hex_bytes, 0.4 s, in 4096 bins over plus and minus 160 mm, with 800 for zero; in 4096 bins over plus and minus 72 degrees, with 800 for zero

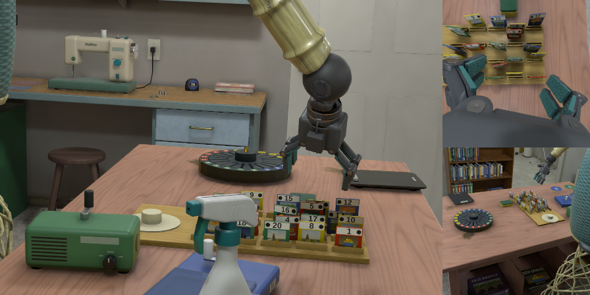R 209 339 1354, 6 88 46, 91 14 -39, 109. Base. Camera 1271, 1 21 98, 100 -4 0

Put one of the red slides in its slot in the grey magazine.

8B89B57C779A7539FDC0A800800800
